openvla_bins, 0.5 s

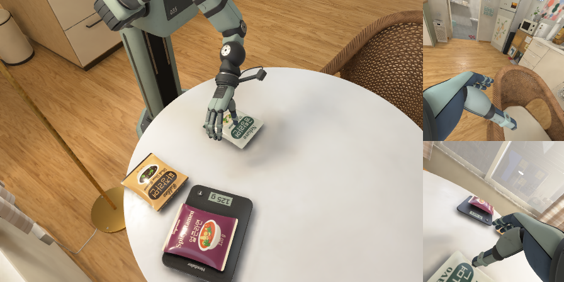R 43 -33 806, 18 87 46, -58 47 -66, 77, tips 12 -5 105, 18 84 106, 4 83 105, -11 84 102. L 409 -561 1018, 59 81 -3, -67 47 -58, 81, tips 13 10 103, 18 -89 104, 3 -89 105, -11 -90 102. Camera 1449, -7 -60 -80

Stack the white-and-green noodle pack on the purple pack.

140 85 161 154 157 112 255 128 125 127 128 132 127 128 132 128 128 131 128 128 128 128 128 128 128 255 128 128 128 128 128 128 128 128 128 128 128 128
